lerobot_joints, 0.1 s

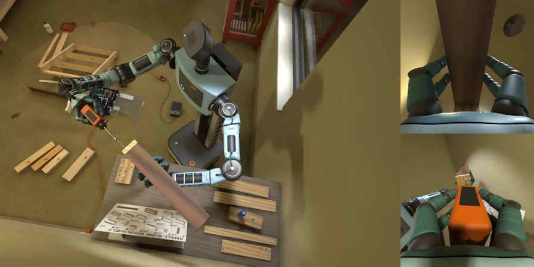R joints 68 14 -18 57 -60 86 -134, 581 -54 562, -11 99 10, 96 13 -26, 34, tips 19 -23 130, 19 27 131, -19 24 131, -19 -25 131. L joints 82 59 -96 95 -96 -92 -45, 524 275 597, 15 -11 98, -98 -13 14, 56, tips 20 35 130, 19 -37 131, -19 -37 131, -19 35 131. Torso joints 793. Base. Camera 577 520 1441, -31 -27 -91, -78 63 8
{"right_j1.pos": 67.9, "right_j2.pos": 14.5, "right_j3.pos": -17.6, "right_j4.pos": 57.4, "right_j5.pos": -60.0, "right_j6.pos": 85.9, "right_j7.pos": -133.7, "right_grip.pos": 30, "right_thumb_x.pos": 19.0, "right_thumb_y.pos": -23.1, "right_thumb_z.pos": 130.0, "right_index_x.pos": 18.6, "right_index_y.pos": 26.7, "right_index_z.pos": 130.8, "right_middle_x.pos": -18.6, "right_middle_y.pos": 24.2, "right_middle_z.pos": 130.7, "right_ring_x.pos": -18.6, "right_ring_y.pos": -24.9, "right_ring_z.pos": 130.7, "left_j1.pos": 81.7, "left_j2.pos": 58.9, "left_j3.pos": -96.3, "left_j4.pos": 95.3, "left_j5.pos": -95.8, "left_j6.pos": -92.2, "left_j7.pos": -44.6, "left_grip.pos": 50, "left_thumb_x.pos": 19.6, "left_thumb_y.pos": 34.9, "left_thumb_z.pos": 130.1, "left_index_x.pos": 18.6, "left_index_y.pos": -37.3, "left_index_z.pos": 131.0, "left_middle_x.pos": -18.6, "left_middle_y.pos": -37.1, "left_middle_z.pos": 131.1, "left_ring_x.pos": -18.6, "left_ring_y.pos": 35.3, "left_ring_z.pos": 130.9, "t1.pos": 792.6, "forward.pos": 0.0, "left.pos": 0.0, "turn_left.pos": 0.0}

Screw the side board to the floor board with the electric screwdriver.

{"right_j1.pos": 68.0, "right_j2.pos": 13.7, "right_j3.pos": -18.0, "right_j4.pos": 58.2, "right_j5.pos": -60.4, "right_j6.pos": 84.7, "right_j7.pos": -133.1, "right_grip.pos": 17, "right_thumb_x.pos": 18.0, "right_thumb_y.pos": 15.3, "right_thumb_z.pos": 109.8, "right_index_x.pos": 21.6, "right_index_y.pos": -29.3, "right_index_z.pos": 78.8, "right_middle_x.pos": -14.6, "right_middle_y.pos": -29.8, "right_middle_z.pos": 83.7, "right_ring_x.pos": -15.6, "right_ring_y.pos": 30.2, "right_ring_z.pos": 78.7, "left_j1.pos": 81.8, "left_j2.pos": 59.0, "left_j3.pos": -96.3, "left_j4.pos": 95.5, "left_j5.pos": -95.8, "left_j6.pos": -92.0, "left_j7.pos": -44.6, "left_grip.pos": 37, "left_thumb_x.pos": 19.1, "left_thumb_y.pos": -8.9, "left_thumb_z.pos": 110.2, "left_index_x.pos": 17.6, "left_index_y.pos": 25.8, "left_index_z.pos": 90.0, "left_middle_x.pos": -19.6, "left_middle_y.pos": 25.8, "left_middle_z.pos": 90.0, "left_ring_x.pos": -19.6, "left_ring_y.pos": -25.8, "left_ring_z.pos": 89.9, "t1.pos": 792.9, "forward.pos": -0.1, "left.pos": -0.1, "turn_left.pos": 0.0}
